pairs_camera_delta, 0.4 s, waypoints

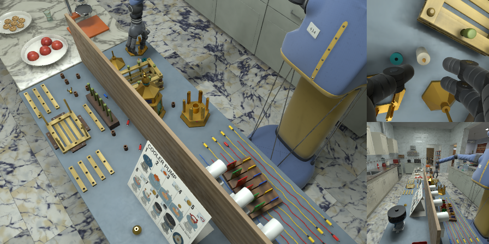R -264 -427 1788, -7 65 76, -59 59 -55, 38, tips 0 -31 177, 15 30 178, -15 30 178. Base. Camera 2202, 0 -56 -83

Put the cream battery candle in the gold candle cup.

position x=-6 y=+18 z=+37 rotation rx=+0.3 ry=-0.6 rz=+0.3 grip=-1 thumb thumb_x=+0 thumb_y=+0 thumb_z=+0 index index_x=+0 index_y=+0 index_z=+0 middle middle_x=+0 middle_y=-1 middle_z=+0 | base forward=+0 left=+0 turn_left=+0.0
